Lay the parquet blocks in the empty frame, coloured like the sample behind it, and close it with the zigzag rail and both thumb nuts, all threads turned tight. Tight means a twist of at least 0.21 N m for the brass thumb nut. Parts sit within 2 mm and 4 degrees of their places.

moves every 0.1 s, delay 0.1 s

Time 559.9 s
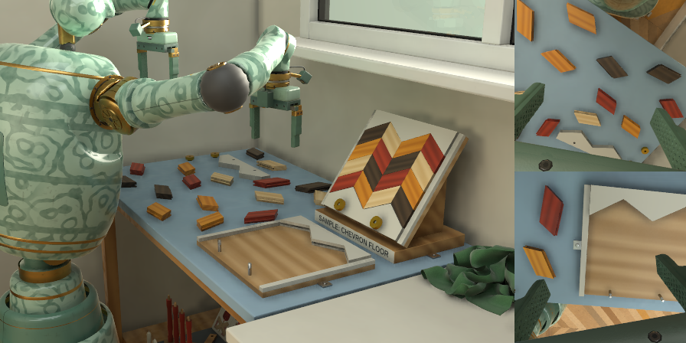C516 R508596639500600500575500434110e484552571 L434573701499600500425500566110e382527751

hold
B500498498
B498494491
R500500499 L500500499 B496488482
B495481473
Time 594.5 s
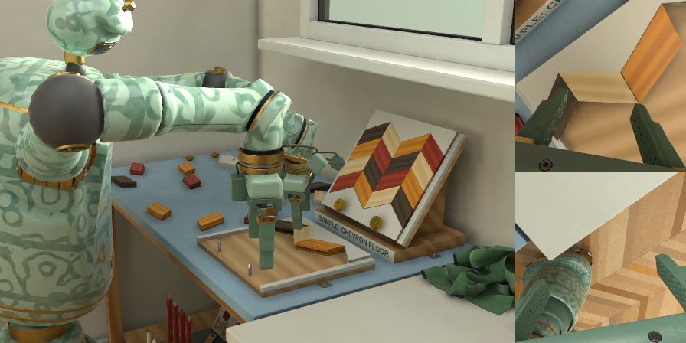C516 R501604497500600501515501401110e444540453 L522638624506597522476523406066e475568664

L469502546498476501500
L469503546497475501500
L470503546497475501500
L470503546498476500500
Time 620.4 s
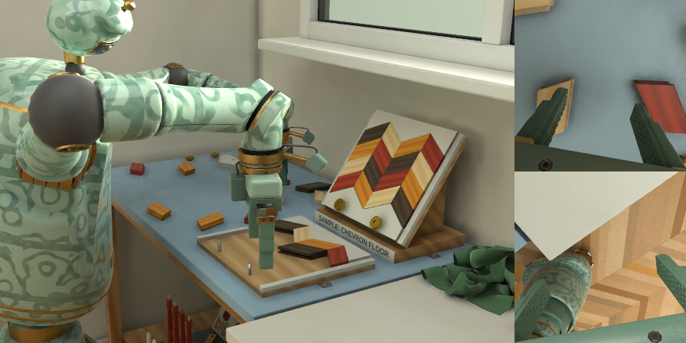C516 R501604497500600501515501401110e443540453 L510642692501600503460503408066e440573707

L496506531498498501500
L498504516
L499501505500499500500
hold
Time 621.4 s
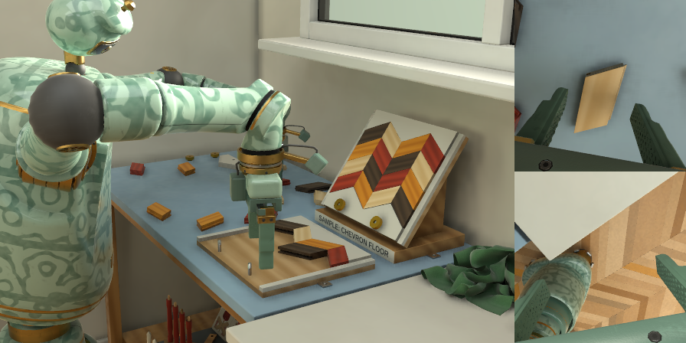C516 R501604497500600501515501401110e444540453 L509644703500600500463500407066e438574708

hold
hold
L494512502e496501502
L490523504
L492523504
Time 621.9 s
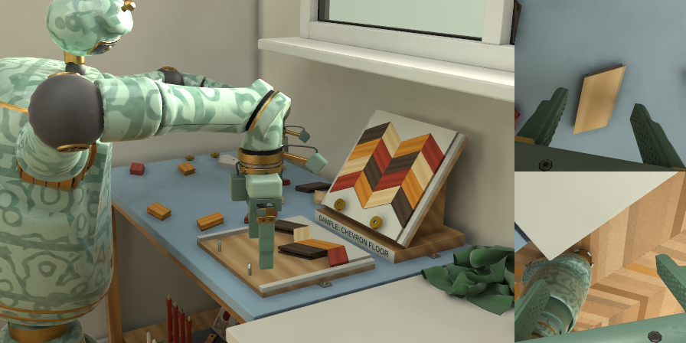C516 R501604497500600501515501401110e444540453 L508647703500600500463500407066e438574708

L496516502
L498509500
L499504500
L500501500
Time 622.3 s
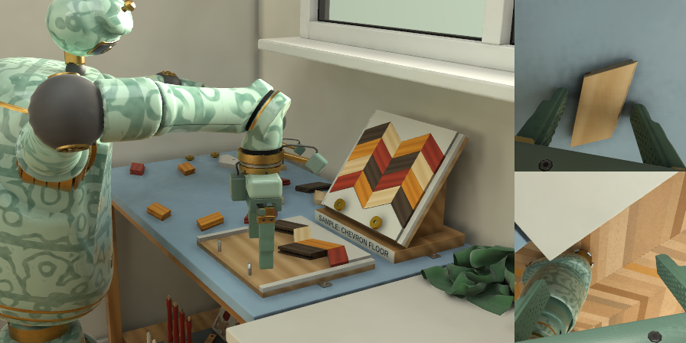C516 R501604497500600501515501401110e443540453 L506654704500600500463500407066e437577709

hold
hold
L499499500500500500464
hold
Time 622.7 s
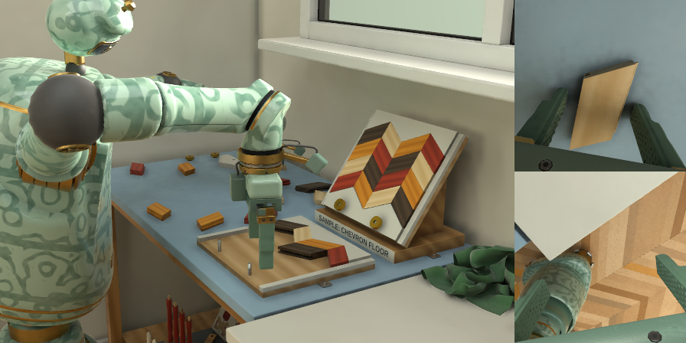C516 R501604497500600501515501401110e444540453 L506655704500600500463500407066e437577709

hold
L500500500
hold
hold
L500487500
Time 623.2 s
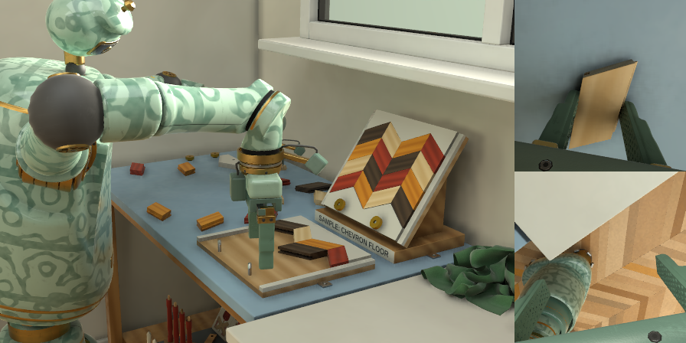C516 R501604497500600501515501401110e444540453 L506655704500600500463500407042e437577709

L500473497500498500500
L501468482500491500500
L504471465500483500500
L507481455500480500500e514486492
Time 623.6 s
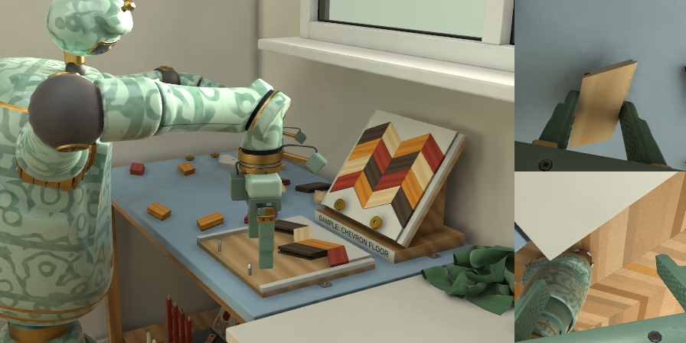C516 R501604497500600501515501401110e444540453 L507644699501600500472500404042e436574709

L508493450500479501500e519488488
L507499448499479501500
L507500448499479500500
L507499448500479500500
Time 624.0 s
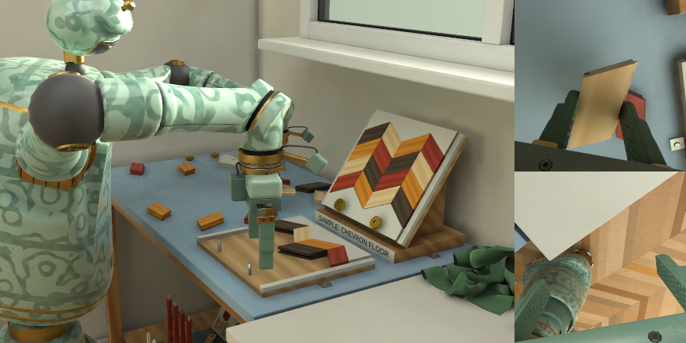C516 R501604497500600501515501401110e444540453 L510641677500600500504500400042e444569705

L507499448500479500500
L508499448499479500500e526491475
L508499448499478500500
L507499448500479500500
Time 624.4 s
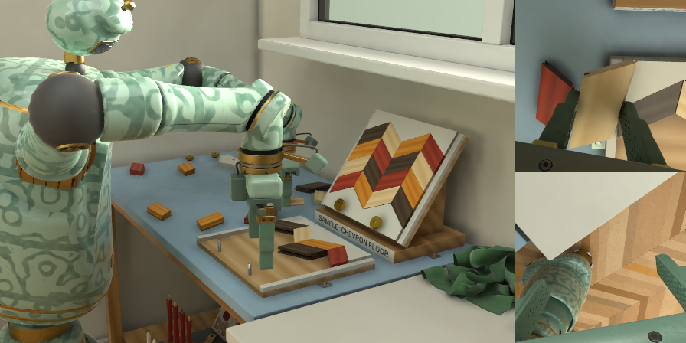C516 R501604497500600501515501401110e444540453 L514641654500600500536500407042e456566695

L507500448500479500500
L507499448500479499500
L507499449499479499500
L507499449499479500500e520493459
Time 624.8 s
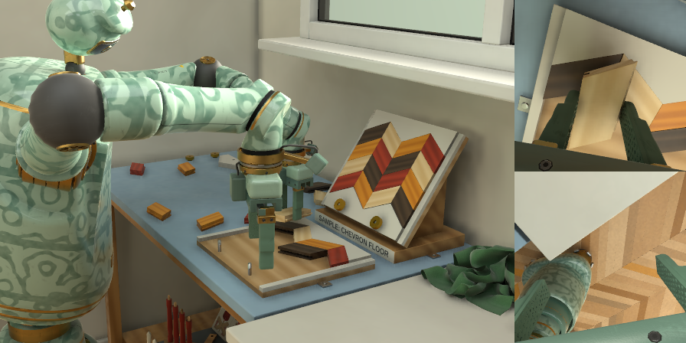C516 R501604497500600501515501401110e444539453 L518641631500600501563501423042e467564680

L507499448500479500500
L507499448500479500500
L507500448499479500500
L507503449499479500500
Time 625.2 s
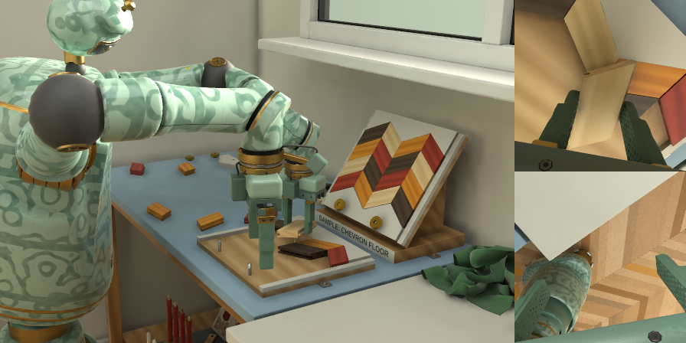C516 R501604497500600501515501401110e444540453 L521641608499600501585501447042e475562661

L506506451500479499500
L505508458500481499500e503506457
L504508469499484500500e501507466
L503505484499491500500
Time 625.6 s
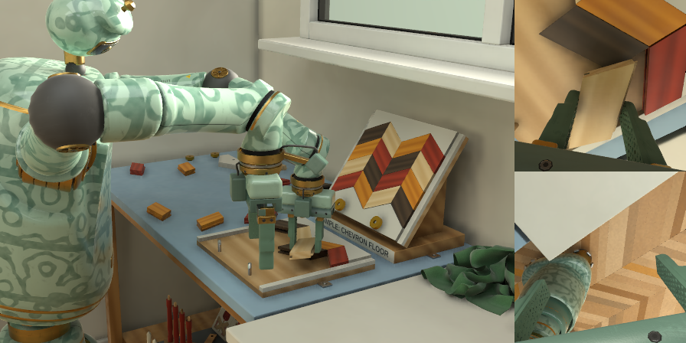C516 R501604497500600501515501401110e444540453 L524644588499600501597501475042e479565640

hold
hold
hold
hold
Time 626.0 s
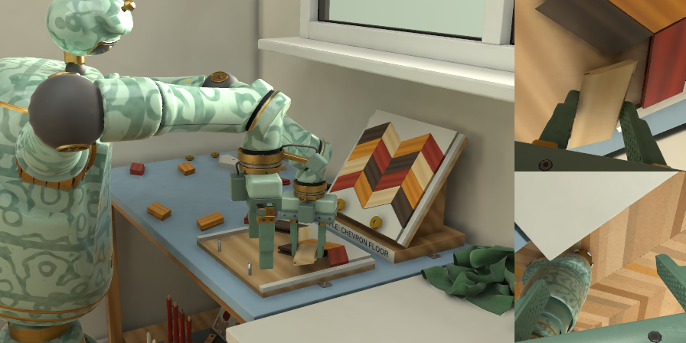C516 R501604497500600501515501401110e444540453 L525645585499600500598501480042e479566636

hold
hold
L499500501500499500500
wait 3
L500508501
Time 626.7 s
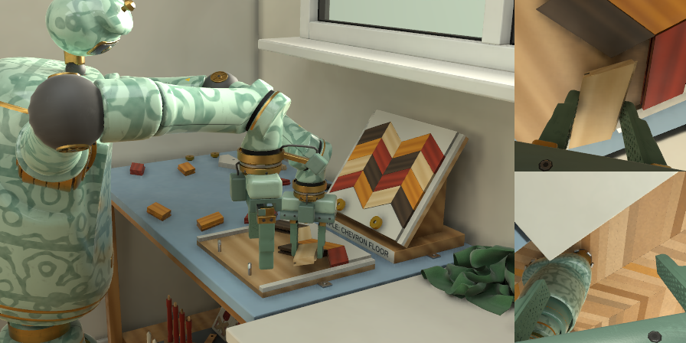C516 R501604497500600501515501401110e444540453 L525645586499600500598501481042e479566636

L500516501500501499500
L500516501
L500510501500499500500
L502504501500494500500
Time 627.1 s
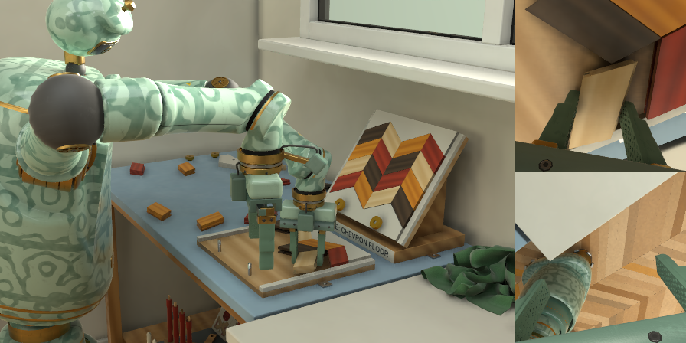C516 R501604497500600501515501401110e444540453 L525650586500600500598500480042e479570636

L505501502500490500500
L506500502500488500500
L506500501500488500500
L504500501500492500500
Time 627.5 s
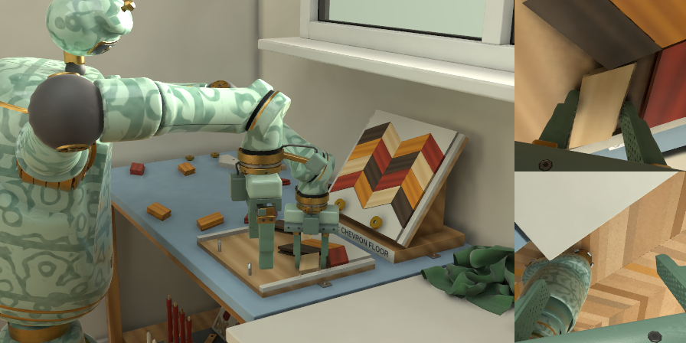C516 R501604497500600501515501401110e443540453 L527652587500600500600500493042e479571634

L501500501500497500510
L500500501500500500505
hold
hold
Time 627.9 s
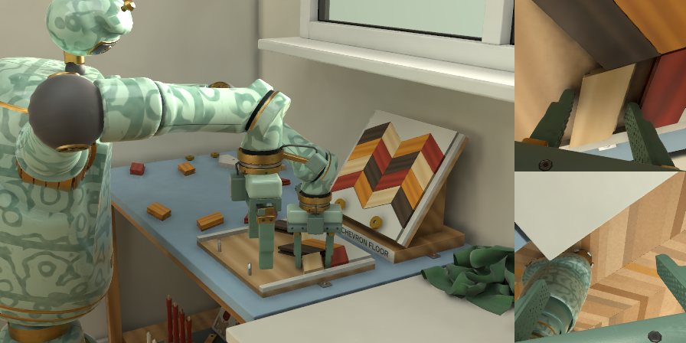C516 R501604497500600501515501401110e444540453 L528651587500600501600500500047e479572633

L499500500500500499500
L499497498500500493500
L500493496500500487500e499476509
L500491497500500484500
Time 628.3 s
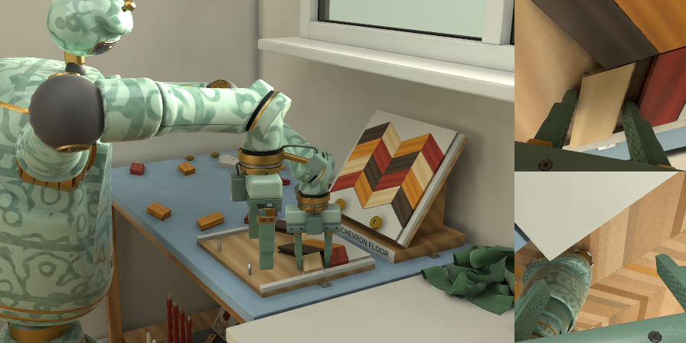C516 R501604497500600501515501401110e444540453 L528651586508600501600492500047e479566636

L501492500500500484500
L505495503499500490500
L510498506
L512499507
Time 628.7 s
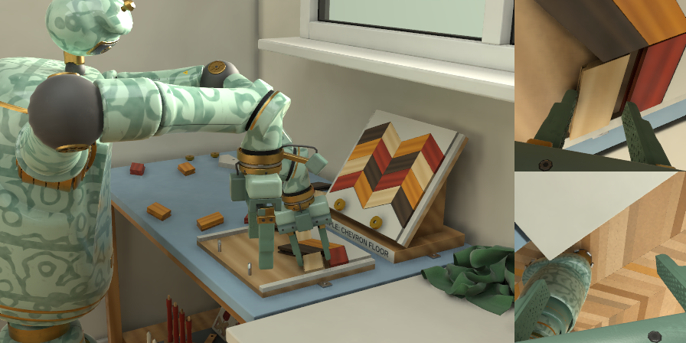C516 R501604497500600501515501401110e444540453 L529648586525597500597475500048e478560638

L510500505
L505500503
hold
L501499501
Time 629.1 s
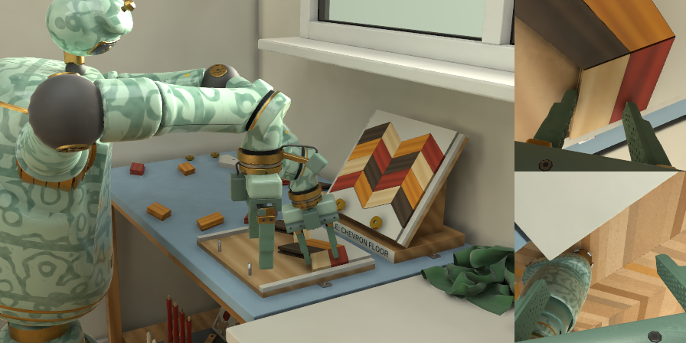C516 R501604497500600501515501401110e444540453 L533648588525597500597475500048e478562639

hold
L500498501
L496491501
L491482501
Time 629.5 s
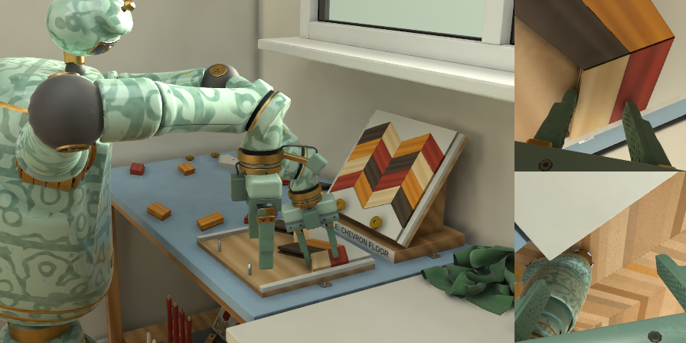C516 R501604497500600501515501401110e444540453 L533647589525597500597475500047e478561640

L492476500
L494474503501500500518
L486484518500500501500e494478519
L475496535500500502500
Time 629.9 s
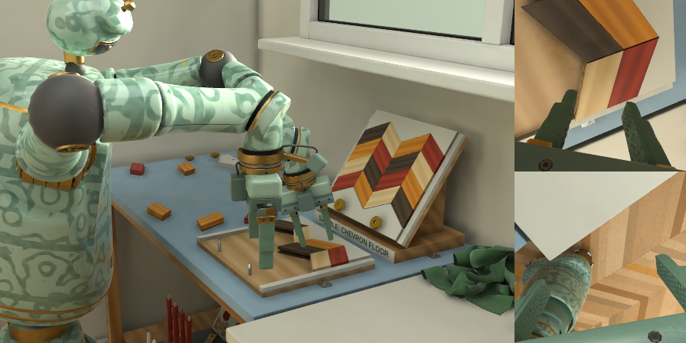C516 R501604497500600501515501401110e444540453 L529638590526597500597474500047e477555642

L470501544500499502500
L469502545500499502500
L469502545500499502500e486497548
L469502545500499502500
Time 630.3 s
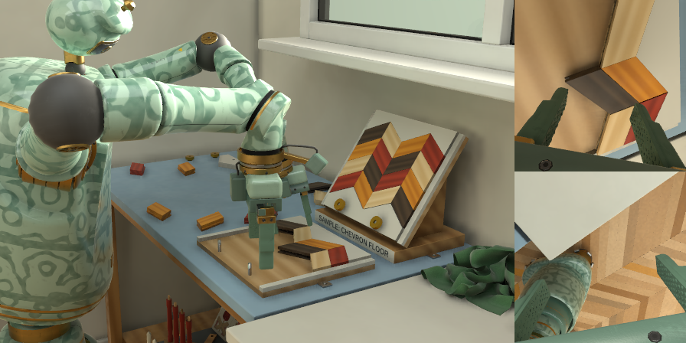C516 R501604497500600501515501401110e444540453 L516638609523597500597477501065e472546659

L468503546501499503500e480504549
L468503545e477507548
L469503545500499502500e472511549
L469502546500499502500e467515549
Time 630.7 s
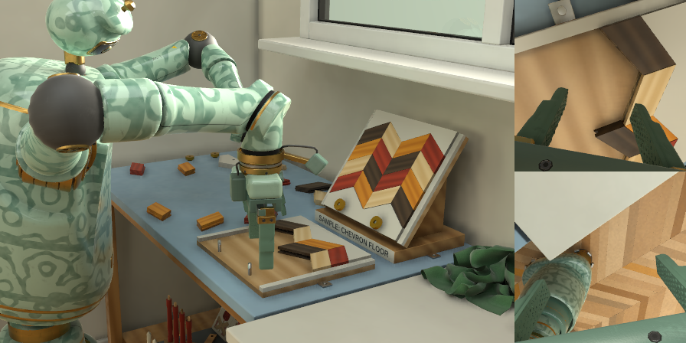C516 R501604497500600501515501401110e443540453 L502639628521598500598479502065e463548680

L469502546501499503500e463519547
L468503545e458520544
L468503545501499502500e452525542
L468503546501499503500e447522538
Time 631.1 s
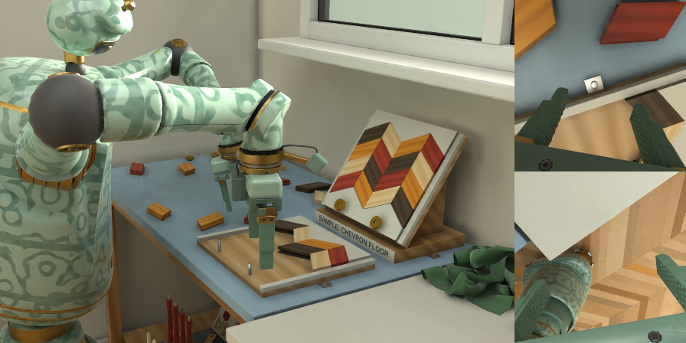C516 R501604497500600501515501401110e443540453 L489640647518598501598482503065e446555701

L468503546500499503500e444521530
L468503545e440522524
L467503546501499502500
L468502547501499503500
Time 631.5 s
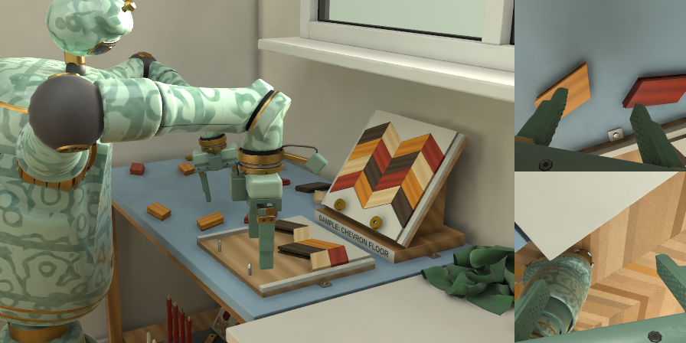C516 R501604497500600501515501401110e443540453 L475640667516599500599484505065e421565715

L468503546501499503500
L468502546501499503500
L467501546500499503500
L467501546500499502500
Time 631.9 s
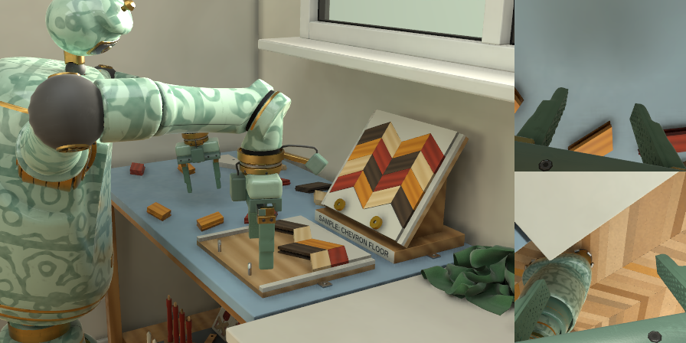C516 R501604497500600501515501401110e444540453 L461641686512599500599488506065e393574718

L467501546501499502500e452519486
L468501545501499503500e459519485
L467501545500499503500
L467501545500499502500
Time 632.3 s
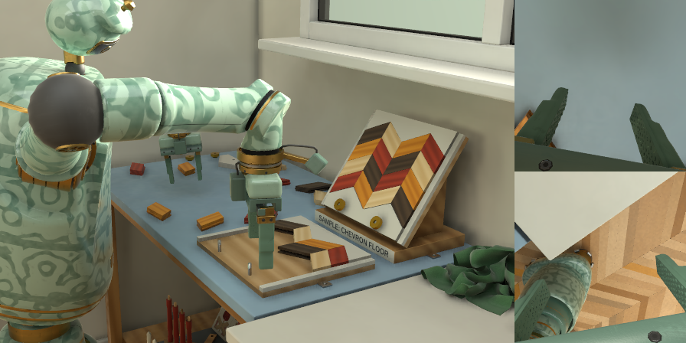C516 R501604497500600501515501401110e444540453 L447641705510600500599490507065e372583712

L467501545500499502500e475508486
L468500545500499503500e482507489
L468500545501499503500e487506491
L467500545501499502500e489505492
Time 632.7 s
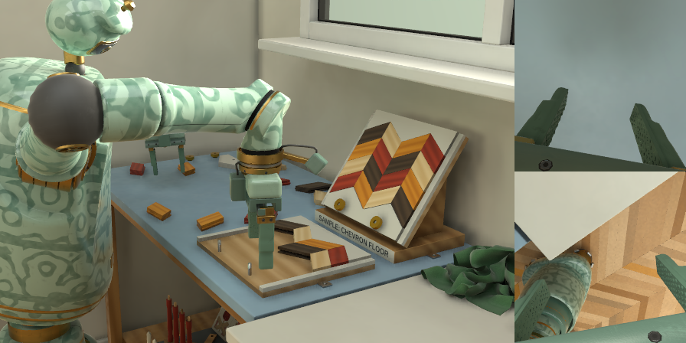C516 R501604497500600501515501401110e444540453 L434641725507600500599493508065e361586706

L467500545500499502500e492504494
L468500545500499502500e498503498
L468500545501499503500e501502500
L468501544e505502503
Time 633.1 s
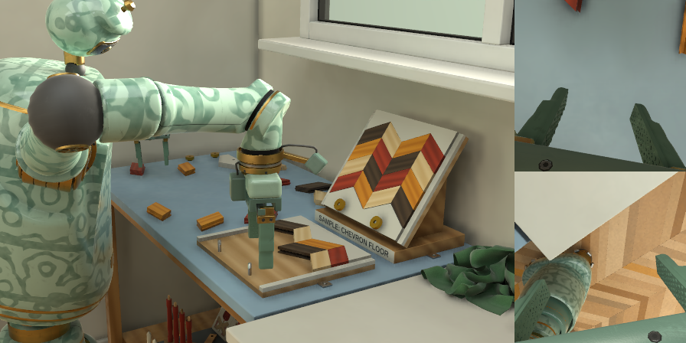C516 R501604497500600501515501401110e443540453 L419641744504600500599496510065e358588703

L468503544500499502500e509503505
L470505543500499502500
L475507536501499502500
L480508528501499502500
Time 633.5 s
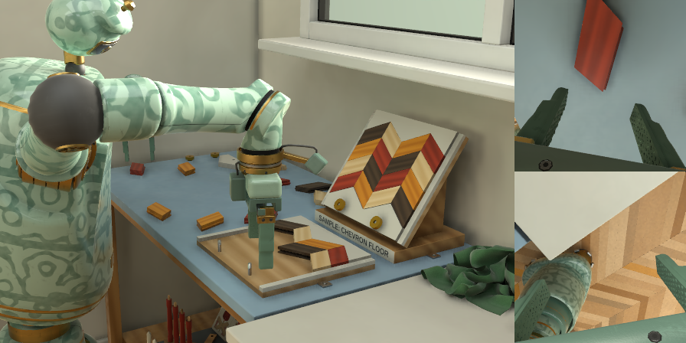C516 R501604497500600501515501401110e444540453 L406643763502600499599498511065e361589705

L488504516
hold
L499500501
L499500500
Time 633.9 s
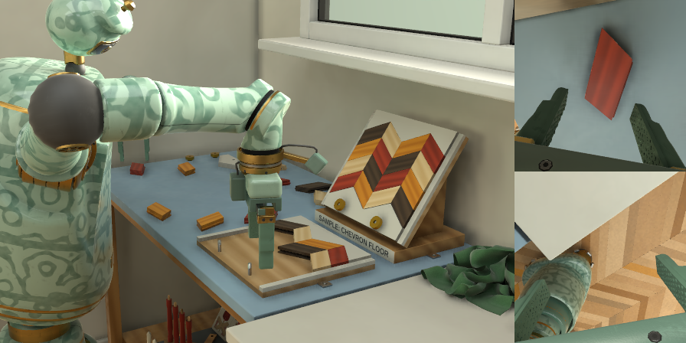C516 R501604497500600501515501401110e444540453 L402644768501600500599500512065e364589707

hold
hold
L502507503500501500500
L505513506500502500500
L504513503500502500500
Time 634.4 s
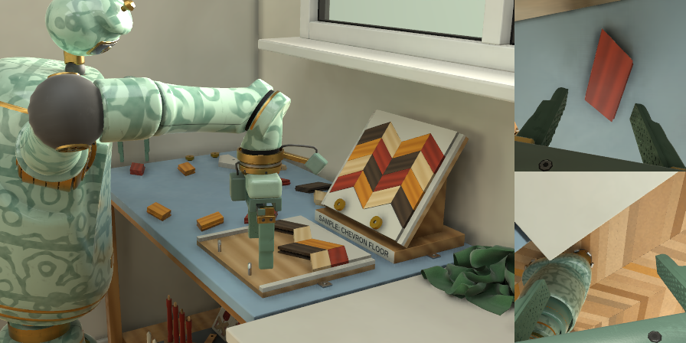C516 R501604497500600501515501401110e444540453 L402646769500600500599500511065e365589707

L501511499
L500511497e500508498
L500512498
L500510499
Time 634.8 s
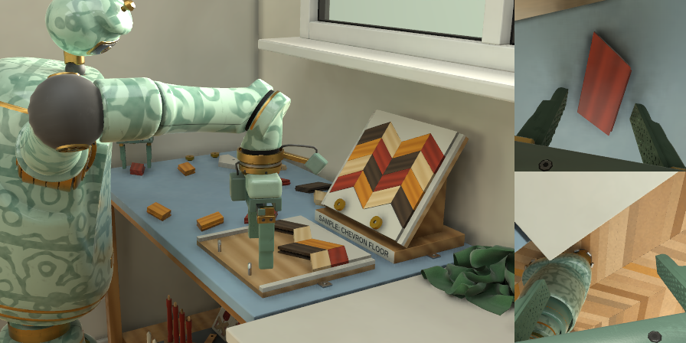C516 R501604497500600501515501401110e444540453 L403652769500600500600500509065e367591708

L499505499
hold
hold
L500500500500500500464
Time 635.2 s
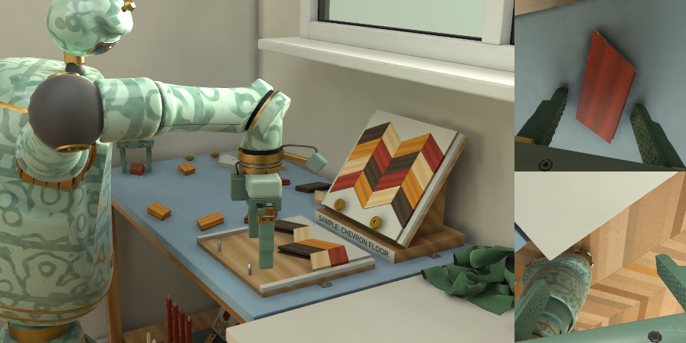C516 R501604497500600501515501401110e443540453 L403654769500600500600500509065e367592707

hold
L500499500
hold
hold
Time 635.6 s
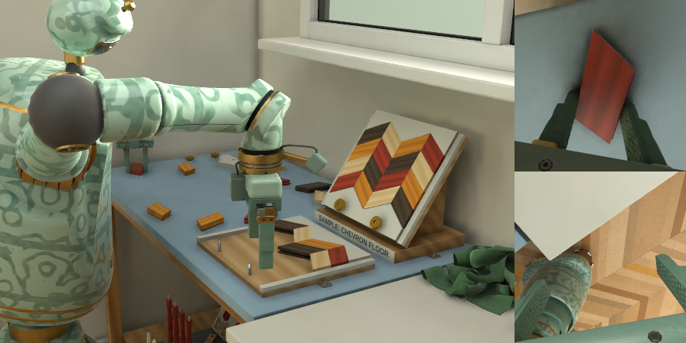C516 R501604497500600501515501401110e443540453 L403654769500600500600500509043e367592707

hold
L500486500
L501473497
L509469483500497500500
L519472469500494500500e486494494
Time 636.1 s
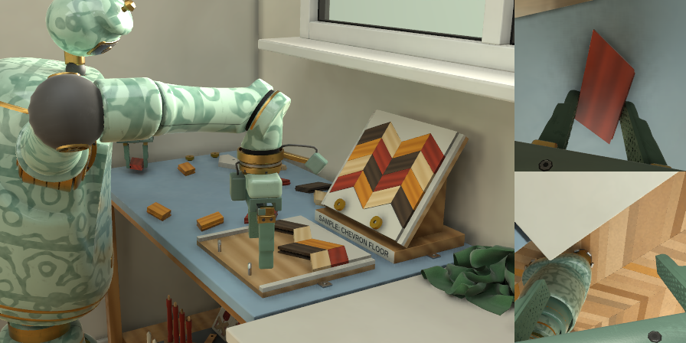C516 R501604497500600501515501401110e444540453 L404648769500600500600500509043e365590707

L525482460500493501500e487494494
L527493455499493500500e489494495
L529499454499493500500e493495497
L529500454499493500500e498495500
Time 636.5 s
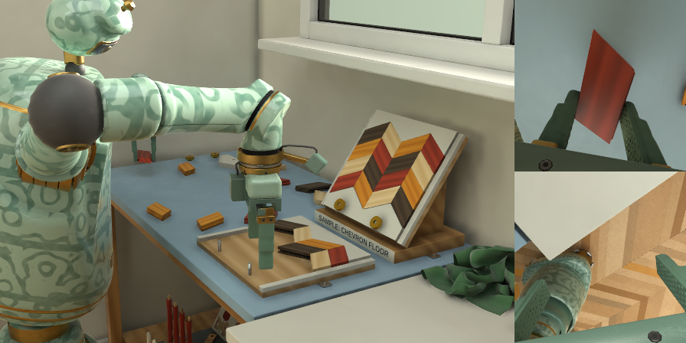C516 R501604497500600501515501401110e444540453 L414641752500600501598500519043e359587704

L529500453499493500500e501494502
L529500453499493499500e505492505
L529501453499493500500e509491507
L529500453499493500500e515492510
